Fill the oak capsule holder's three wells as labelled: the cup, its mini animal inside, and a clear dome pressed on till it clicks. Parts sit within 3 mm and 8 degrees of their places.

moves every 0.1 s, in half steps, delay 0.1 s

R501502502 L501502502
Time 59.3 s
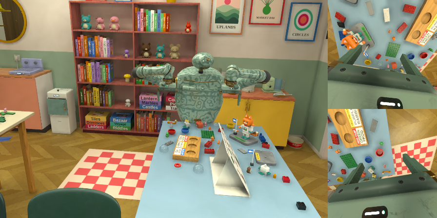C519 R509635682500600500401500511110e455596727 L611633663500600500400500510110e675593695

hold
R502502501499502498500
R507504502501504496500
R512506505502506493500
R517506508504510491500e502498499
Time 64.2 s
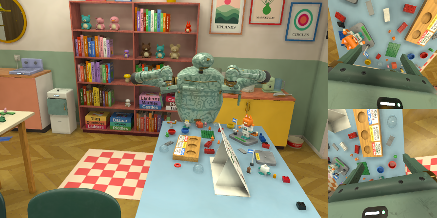C519 R515637670516596479402518508110e452606725 L611633663500600500400500510110e675593695

R481498537520504513500e508494491
R482496532518502511500e507490494
R484498525515500510500e507492494
R487496520511500509500e509490493
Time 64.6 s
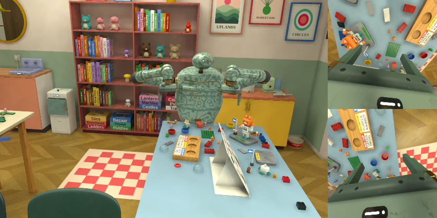C519 R511636678506600494401507511110e453605724 L611633663500600500400500510110e675593695

R490496517509500508500e507494494
R492496515506500507500e505492496
R493500510504500505500e504492499
R495500506503498503500e505494496
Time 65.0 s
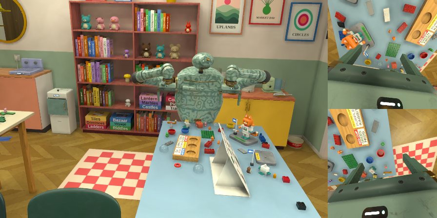C519 R509635681501600499401501512110e454605723 L611633663500600500400500510110e675593695

Re503496497
R501500502501500502500
hold
R501502502500500500500
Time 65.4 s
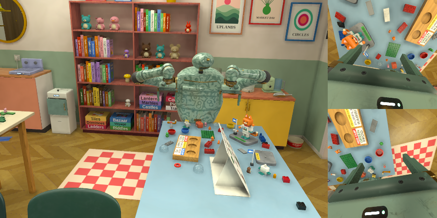C519 R509635681500600500401500511110e454604723 L611633663500600500400500510110e675593695

hold
R498500501 L500500500
R499490502e501474510 L501492502e498478509
R501478504e504448520 L499478504e497456518
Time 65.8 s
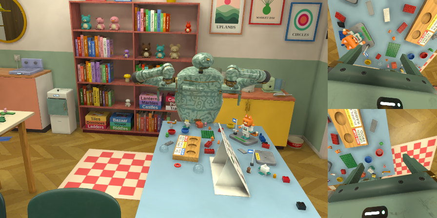C519 R509635681500600500401500511110e454604723 L611632663500600500400500510110e675593695

R502464506498500501500e507432523 L500462506498500501500e494442523
R502452506e509428523 L502452506e492438523
R501450502e510428522 L501450502e492438521
R500456500e509436518 L500456500e490444517
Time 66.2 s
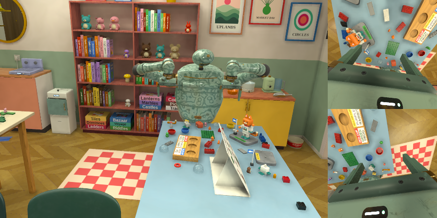C519 R509626682500600499401500511110e456592727 L611623664499600500400499510110e674582699

R500464500e508448514 L501464502e493454512
R501466502e508450512 L500466500e493456512
R501468502e508452512 L500466500e493456512
R501468502e507454510 L501468502e493458510
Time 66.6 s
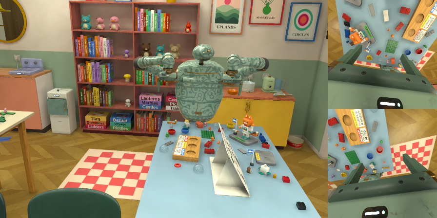C519 R509617682500600500401500511110e457580730 L611615664499600500400499510110e672572702

R500466500e507452510 L501466502e495458510
R500462500e507448510 L500464500e493452510
R500460500e510444512 L500460500e491448511
R500460500e510442512 L500460500e491450511
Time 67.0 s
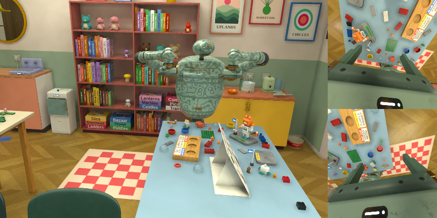C519 R509609682500600500401500511110e459570732 L611606664499600500400499510110e671563704

R500466500e509446510 L500466500e492454509
R499476498500500500500e507454509 L499476498e493460506
Re506470505 Le495476504
hold
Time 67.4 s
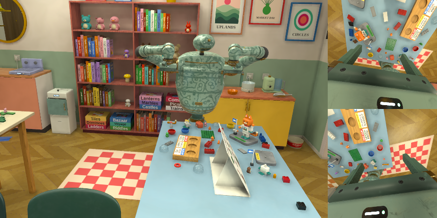C519 R509602682500600500401500511110e461559734 L611599663499600500400499510110e670553706

hold
R500498500500500500500 L500500500500500500500
hold
R501500502500500500467
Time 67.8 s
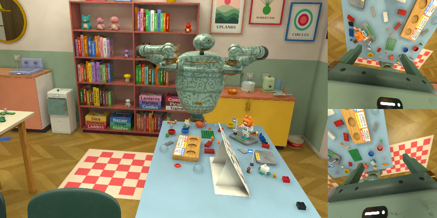C519 R509602681500600500401500511110e461558734 L611600663499600500400499510110e669553706

R503512503 L501500502
R504528505
R505556511
R509584516
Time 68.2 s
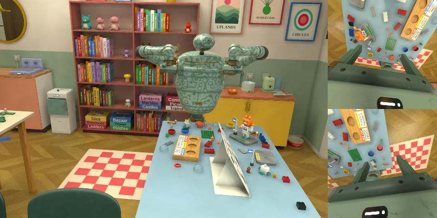C519 R509606682500600500401500511077e460559734 L611600663499600500400499510110e669553706

R511600518
R513608517
R514610519
R514610519
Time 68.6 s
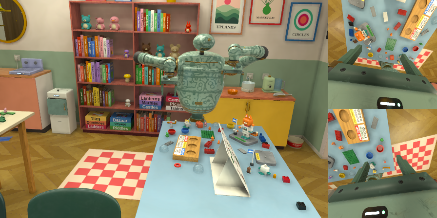C519 R512631686500600500401500511077e457572732 L611600663499600500400499510110e669553706

R512608519
R512610519
R514610519
R514610519
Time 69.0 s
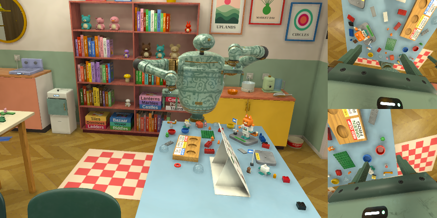C519 R515654690500600500401500511077e457584729 L611600663499600500400499510110e669553706

R512610519
R512610519
R511604518
R511592516
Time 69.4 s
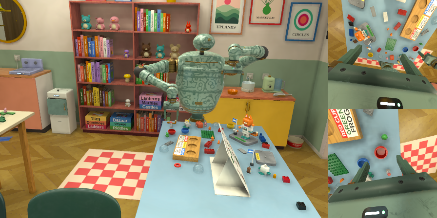C519 R517677694500600501401500511077e459597726 L611600663499600500400499510110e669553706

R510570512
R507546509
R501524504
hold
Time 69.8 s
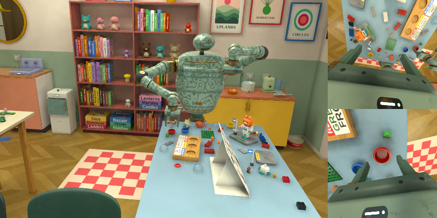C519 R519688695500600500401500511077e461603725 L611600663499600500400499510110e669553706

hold
hold
hold
R500508500
R500516500
